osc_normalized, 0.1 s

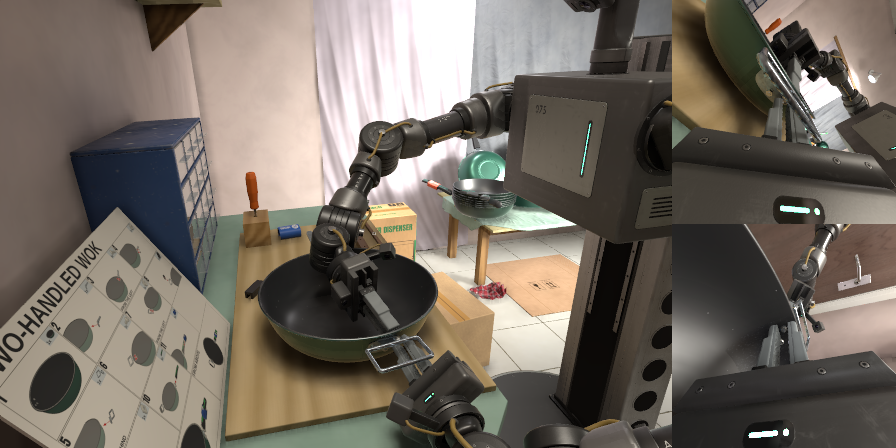R 541 211 87, -29 91 -29, 3 31 95, 13. L 528 243 73, 11 -99 9, -73 -2 69, 7. Base. Camera 699 729 475, -15 -92 -36, -98 18 -5

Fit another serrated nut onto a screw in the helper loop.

[-0.002, 0.004, 0.001, 0.000, 0.000, 0.000, 0.77, 0.000, 0.000, 0.000, 0.000, 0.000, 0.000, 0.99, 0.000, 0.000, 0.000]
